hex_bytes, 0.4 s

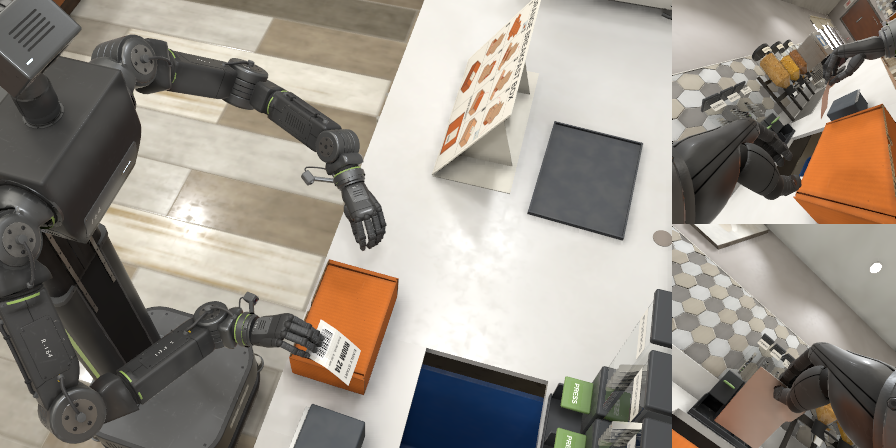R -76 1241 592, 88 40 -24, 38 -92 -12, 0, tips 12 37 103, 16 45 105, 3 45 105, -10 42 101, -23 40 91. L 11 1261 817, 12 87 -47, -36 48 80, 20, tips 13 -22 105, 18 -54 106, 3 -55 105, -11 -55 102, -23 -57 92. Base. Camera 2323, -3 83 56, 100 3 0

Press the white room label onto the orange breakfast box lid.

B807F38497FA7E4818FFF7FD7F08098008008007FC7F47F380080080080080080082F7918E651180A9EEC9880081280D8007E27FF800800800800800800800800800800800800
